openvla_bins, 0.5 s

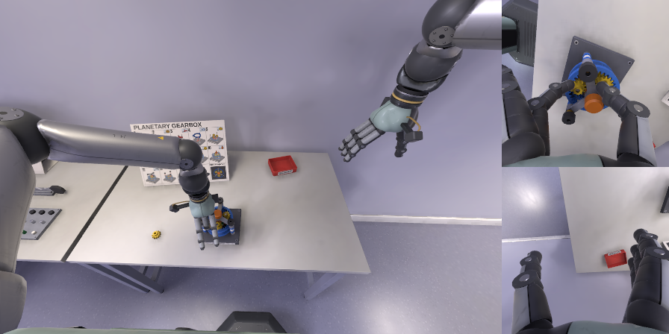R 337 -42 518, 0 69 73, -100 -2 2, 126, tips 0 -75 145, 23 74 147, 0 74 147, -23 74 147. L -156 188 676, -1 68 73, -23 -71 66, 30, tips 0 25 145, 23 -100 132, 0 -23 147, -23 -100 132. Base. Camera 745, 0 -68 -73

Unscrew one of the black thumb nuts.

127 128 127 128 128 128 255 128 128 128 128 128 128 128 128 128 128 128 128 109 127 129 128 128 128 59 128 128 128 128 128 128 128 127 128 128 128 128 128 128 128
